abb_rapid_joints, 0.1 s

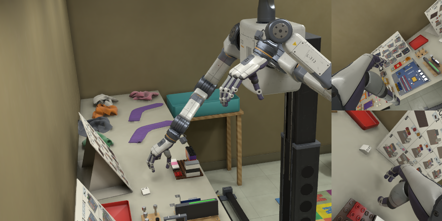R joints 27 30 -66 91 1 -59 60, 505 -122 48, 2 -9 -100, 99 12 1, 53, tips 15 15 124, 24 84 126, 6 82 125, -10 40 66, -21 39 59. L joints -45 66 90 131 92 -98 18, 311 450 537, 0 0 -100, -100 0 0, 96, tips 15 12 123, 21 -106 124, 4 -106 125, -13 -107 122, -28 -104 102. Torso joints 855. Base. Camera 715 1605 948, -14 -93 -34, -98 17 -7
T_ROB_R: MoveAbsJ [26.5,29.8,-66.1,91.0,1.2,-59.4,60.4], vmax, fine, tool0;
T_ROB_R: g_MoveTo 53.2;
T_ROB_R: Set_thumb [15.2,14.6,124.4];
T_ROB_R: Set_index [23.5,83.9,125.7];
T_ROB_R: Set_middle [6.0,81.7,125.0];
T_ROB_R: Set_ring [-9.8,40.3,65.6];
T_ROB_R: Set_little [-21.0,39.0,59.2];
T_ROB_L: MoveAbsJ [-44.6,66.5,89.8,131.4,92.5,-97.9,18.0], vmax, fine, tool0;
T_ROB_L: g_MoveTo 96.0;
T_ROB_L: Set_thumb [15.0,12.0,123.1];
T_ROB_L: Set_index [21.1,-105.7,124.2];
T_ROB_L: Set_middle [4.0,-106.2,125.3];
T_ROB_L: Set_ring [-12.6,-106.9,121.5];
T_ROB_L: Set_little [-28.1,-104.4,102.2];
Set_torso [854.6];
Set_base [0.0,0.0,0.0];

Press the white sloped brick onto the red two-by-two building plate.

T_ROB_R: MoveAbsJ [31.1,20.9,-68.4,82.3,-0.3,-62.4,57.9], vmax, fine, tool0;
T_ROB_R: g_MoveTo 42.5;
T_ROB_R: Set_thumb [15.2,16.6,124.4];
T_ROB_R: Set_index [23.5,73.9,125.7];
T_ROB_R: Set_middle [6.0,76.7,125.0];
T_ROB_R: Set_ring [-9.9,40.3,65.4];
T_ROB_R: Set_little [-20.7,39.1,59.4];
T_ROB_L: MoveAbsJ [-44.6,66.3,89.7,131.5,92.4,-97.8,18.0], vmax, fine, tool0;
Set_torso [855.5];
Set_base [0.0,-0.2,0.0];
